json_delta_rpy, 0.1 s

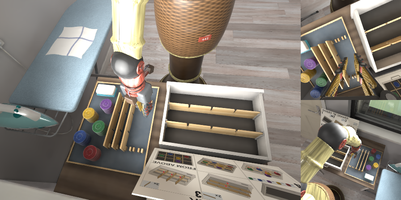R 472 -357 129, 0 1 -100, 68 74 0, 23. Camera 773 -332 728, -49 1 -87, 22 97 -11

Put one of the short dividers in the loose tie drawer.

{"arm": {"position": {"x": -2.3, "y": -15.0, "z": -0.1}, "rotation": {"roll": 0.0, "pitch": 0.0, "yaw": 3.8}}}
